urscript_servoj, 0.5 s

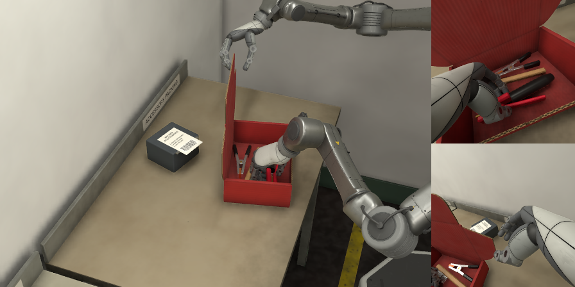R joints 41 51 -25 97 69 -58 49, 746 -252 1028, 0 64 -77, 100 -1 0, 31, tips 15 27 134, 25 75 136, 6 75 135, -11 75 131. L joints 41 26 -55 103 26 -78 76, 626 9 834, -15 -26 -95, -99 -1 15, 25, tips 15 -28 134, 26 -69 135, 7 -69 135, -11 -67 131. Torso joints 744. Base. Camera 654 1302 1979, 8 -77 -63, -99 -11 1
servoj([0.7163, 0.8911, -0.4335, 1.6899, 1.2120, -1.0164, 0.8558]) # right
rq_move(178) # right
set_thumb([0.015, 0.027, 0.134]) # right
set_index([0.025, 0.075, 0.136]) # right
set_middle([0.006, 0.075, 0.135]) # right
set_ring([-0.011, 0.075, 0.131]) # right
servoj([0.7097, 0.4489, -0.9605, 1.7941, 0.4583, -1.3594, 1.3196]) # left
rq_move(193) # left
set_thumb([0.015, -0.028, 0.134]) # left
set_index([0.026, -0.069, 0.135]) # left
set_middle([0.007, -0.069, 0.135]) # left
set_ring([-0.011, -0.067, 0.131]) # left
set_torso([0.744])
set_base([0.000, 0.000, 0.0000])

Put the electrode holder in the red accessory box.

servoj([0.7164, 0.8904, -0.4339, 1.6885, 1.2123, -1.0161, 0.8548]) # right
rq_move(177) # right
set_thumb([0.014, 0.027, 0.134]) # right
servoj([0.7019, 0.4462, -0.9675, 1.7837, 0.4417, -1.3435, 1.3191]) # left
rq_move(187) # left
set_thumb([0.015, -0.027, 0.134]) # left
set_index([0.026, -0.070, 0.135]) # left
set_middle([0.007, -0.070, 0.135]) # left
set_ring([-0.011, -0.069, 0.131]) # left
set_base([0.000, 0.000, 0.0001])
